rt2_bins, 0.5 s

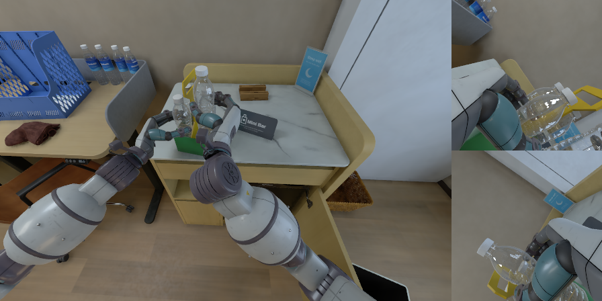R 639 84 1124, 77 63 2, 63 -78 1, 47, tips 21 22 153, 29 89 154, 6 88 154. L 673 181 1017, 45 -89 1, -89 -45 0, 66, tips 22 -14 153, 30 -101 154, 6 -101 155. Base. Head 3 49. Camera 210 4 1402, 66 3 -75, 5 -100 0

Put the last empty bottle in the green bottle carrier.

0 144 144 118 125 134 126 186 128 128 128 128 128 128 128 128 128 118 146 128 128 128 128 112 128 128 128 128 128 128 128 128 128 128 128 128 128 128
